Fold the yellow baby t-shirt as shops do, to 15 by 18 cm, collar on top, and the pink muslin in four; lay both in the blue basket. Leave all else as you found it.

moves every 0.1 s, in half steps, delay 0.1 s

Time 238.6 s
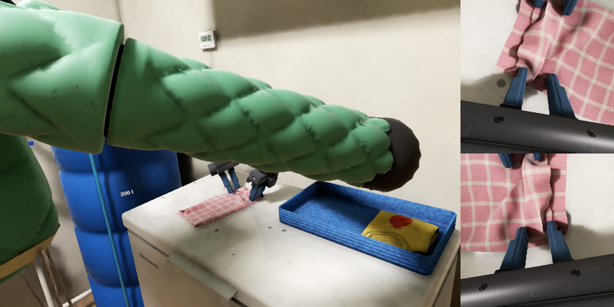C518 R510626500468590530570500571028e551544363 L493626517532590469430500428028e360524537

R500484497 L498484496
R499478494 L498478493
R498480489 L496478489
R496484485 L493484482
R495488486 L493488485
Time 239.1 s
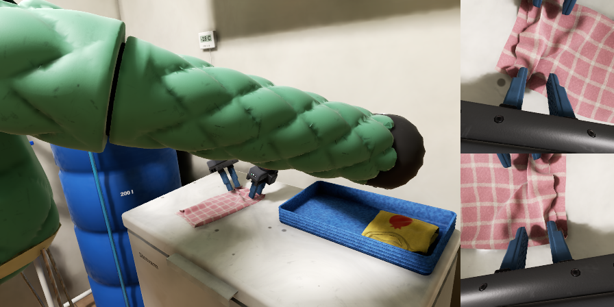C518 R510623500468590530570500571028e552543362 L493623516532590469430500428028e359522538

R497490490 L497492488
R499494494
R501496496
L500496497
hold
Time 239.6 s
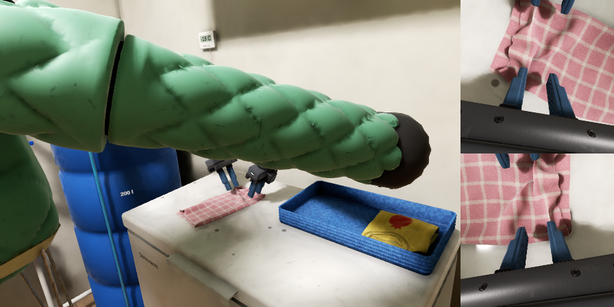C518 R510622498468590530570500571028e552542360 L492622514532590469430500428028e358521538

hold
hold
R500500497501500498500 L498500496
R498504496 L498504496502502501500
R498508496 L500508497
R500508497500500500503 L500508497500500500503
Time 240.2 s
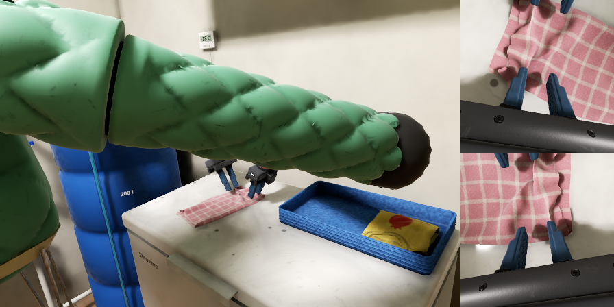C518 R509622498469590531570500571028e552542360 L491622514531590469430500429028e358521538

R501508498 L500508497
R501506498502500501504 L501506498500500500505
R501504498 L503504500
R503504500500502500504 L503502500502500501504
R502504501 L503502500
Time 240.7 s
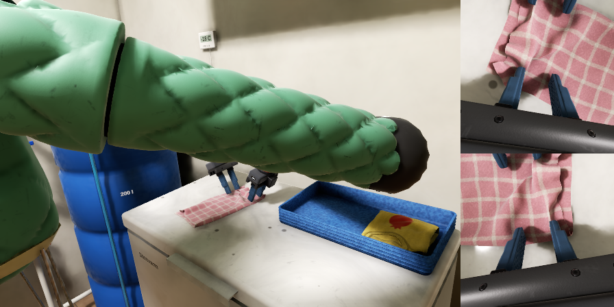C518 R510625498468590531570500571035e552544360 L492625514531590469430500429034e359523537

R502502501501500498503 L502502501500500500503
R503500500 L502502501
R503500500500500500500 L502500501
hold
hold
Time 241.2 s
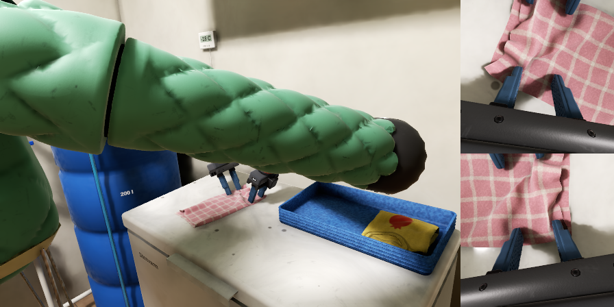C518 R511626499469590531570500571042e551544361 L493626515531590469430500429041e360524537

hold
R500484497 L500486497
R498472496 L497474498500498500500
R497466498 L494466498500494500500
R495466494 L493466500498492503500
